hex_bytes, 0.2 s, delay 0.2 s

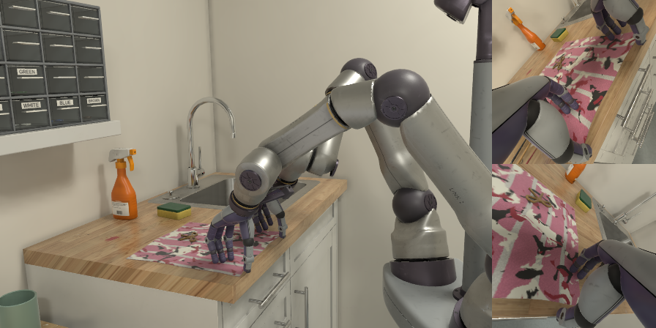R 55 393 1163, 14 99 9, -63 2 77, 63, tips 16 12 137, 26 93 138, 6 91 138, -15 91 134. L -35 393 959, 1 100 -3, 58 -3 -82, 64, tips 17 -12 137, 26 -91 138, 6 -94 138, -15 -91 134. Camera 411, -1 18 98, 100 4 0

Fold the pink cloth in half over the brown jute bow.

7F67C48316E07FE8316A480080080080080080080080080080080080080A8478279137F97FA6928008008008008008008008197FA800800800
